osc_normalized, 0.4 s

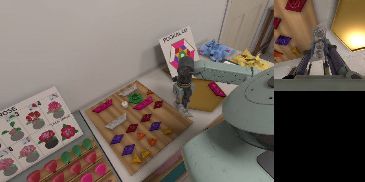R 523 -70 90, 0 0 -100, -4 -100 0, 27. Base. Camera 66 314 761, 69 -23 -68, -41 -90 -12

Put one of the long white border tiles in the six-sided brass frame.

[-0.033, -0.300, 0.002, -0.001, 0.000, -0.423, 0.97, 0.000, 0.000, 0.000]
